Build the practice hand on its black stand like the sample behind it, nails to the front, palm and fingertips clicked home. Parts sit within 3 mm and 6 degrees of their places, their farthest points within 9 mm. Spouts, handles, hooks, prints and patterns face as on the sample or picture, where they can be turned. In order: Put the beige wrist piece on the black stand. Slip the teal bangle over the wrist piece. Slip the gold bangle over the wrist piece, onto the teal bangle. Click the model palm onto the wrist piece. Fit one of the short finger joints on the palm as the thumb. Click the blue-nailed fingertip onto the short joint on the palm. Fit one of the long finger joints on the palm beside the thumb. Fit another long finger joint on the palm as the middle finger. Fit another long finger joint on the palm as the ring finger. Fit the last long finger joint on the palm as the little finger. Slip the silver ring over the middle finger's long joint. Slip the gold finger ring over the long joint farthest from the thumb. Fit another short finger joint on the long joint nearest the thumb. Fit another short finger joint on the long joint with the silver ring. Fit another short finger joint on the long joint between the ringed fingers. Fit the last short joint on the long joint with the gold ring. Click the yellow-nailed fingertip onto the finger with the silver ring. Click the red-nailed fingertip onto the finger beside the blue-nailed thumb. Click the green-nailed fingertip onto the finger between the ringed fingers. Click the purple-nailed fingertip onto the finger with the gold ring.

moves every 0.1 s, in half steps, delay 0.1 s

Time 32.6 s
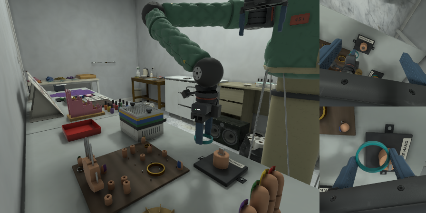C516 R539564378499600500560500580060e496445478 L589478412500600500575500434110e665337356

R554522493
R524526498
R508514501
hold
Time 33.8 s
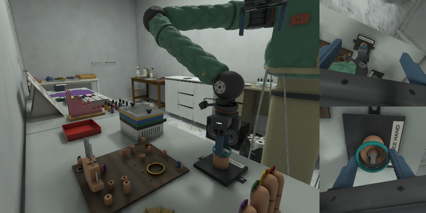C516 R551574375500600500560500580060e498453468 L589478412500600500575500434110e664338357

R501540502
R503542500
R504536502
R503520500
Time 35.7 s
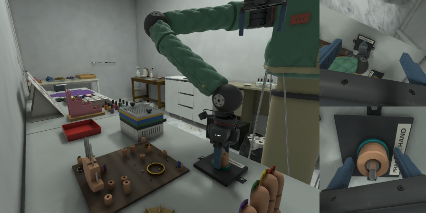C516 R551582376500600500561501579074e499458467 L589478412500600500575500434110e664337357

R463418497
R436438496
R413466493
R400490493e495492522
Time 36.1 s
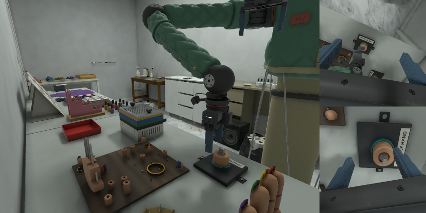C516 R541568375500600499561501579074e497449473 L589478412500600500575500434110e664337357

R397504493
R399508492
R399508492500498500500
R400508493
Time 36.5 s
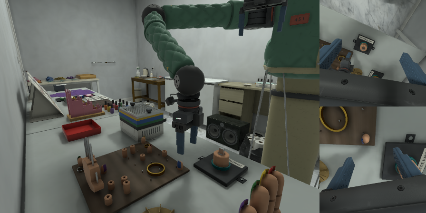C516 R519569373500600500561500579074e496448479 L589478412500600500575500434110e664337356

R403510494e502518493
R411516494e503516485
R432526495
R467534499
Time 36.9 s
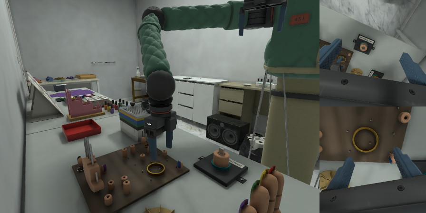C516 R499573372501600500560500580074e496450480 L589478412500600500575500434110e664337357

R493526498
R503512500
hold
hold
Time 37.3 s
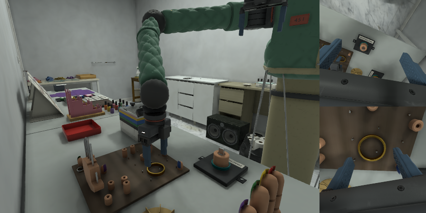C516 R496578371500600500560500580074e496453478 L589478412500600500575500434110e665338356

hold
R501510502
R500526500501502502500
R500536500
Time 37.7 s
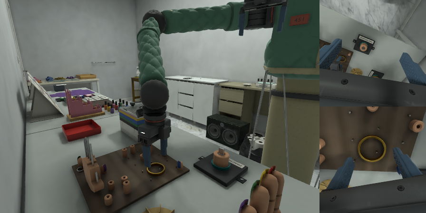C516 R496579372500600500560500580074e496454478 L589478412500600500575500434110e665338356

R503536500
R501528502
R503518500e507518481
R504508502
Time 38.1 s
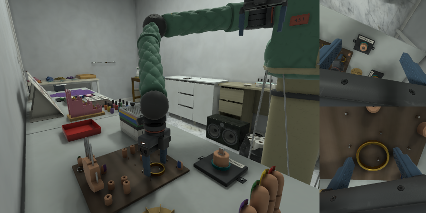C516 R495587371500600500561500579074e497459476 L589478412500600500575500434110e665338356

hold
hold
hold
R502496499500500500460
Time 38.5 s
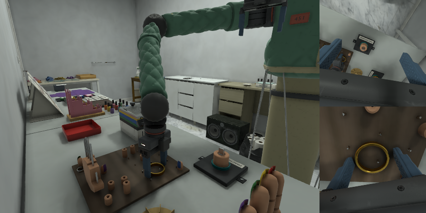C516 R496588372500600500561500579074e497459475 L589478412500600500575500434110e664337357

R503496500500500500460
R503496500500500500460
R503496500500500500460
R503496500500500500490
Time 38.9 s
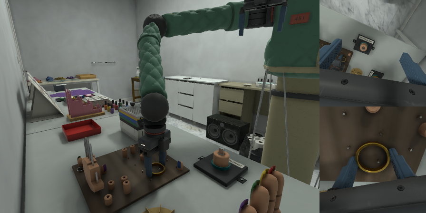C516 R496588371500600500561500579060e497459475 L589478412500600500575500434110e664337357

R503496500500500500490
R503492500500500500490
R504476502
R508456501
R531438502e497474505
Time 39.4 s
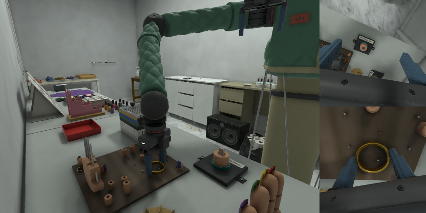C516 R496585372500600500561500579059e497458476 L589478412500600500575500434110e664337357

R556432505e497470505
R585440507e497474500
R604458508e501488489
R617468508e501490486
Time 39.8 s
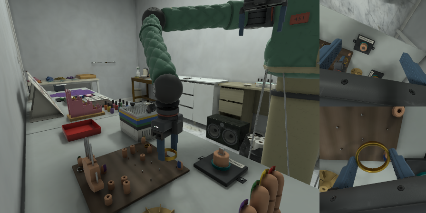C516 R509574373500600500561500579059e496451479 L589478412500600500575500434110e664337357

R613468506e503490479
R613474509e503498479
R616466506e505496472
R614472511e505496469
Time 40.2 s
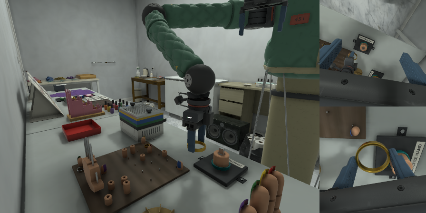C516 R532567374500600500561500579059e496447477 L589478412500600500575500434110e665337356

R604476508
R573500506
R542522503
R514520501
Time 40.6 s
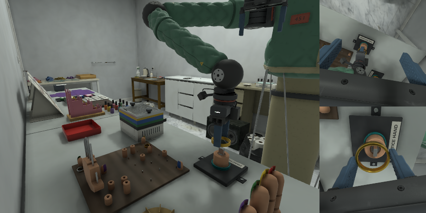C516 R550566376500600500561500579059e497447471 L589478412500600500575500434110e664337357

hold
hold
hold
R504500502
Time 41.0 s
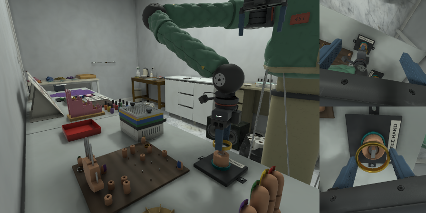C516 R551568376500600500561500579059e497449470 L589478412500600500575500434110e664337357

R506504500
R506508500
R503508500
R503520500
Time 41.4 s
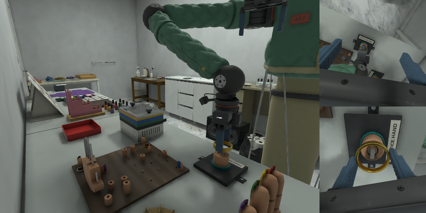C516 R551570376500600500561500579059e498450470 L589478412500600500575500434110e664337357

R503530500
R504532502
R501526502498498501500e505518485
R503530500e505520485
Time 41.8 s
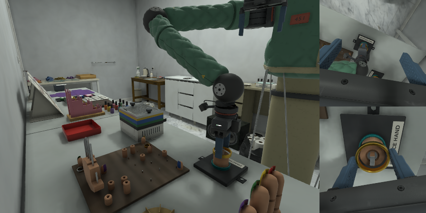C516 R551576376500600500561500580060e498453468 L589478412500600500575500434110e664337357

R503536500e507528484
R504532502e505524488
R503520500
R503508500
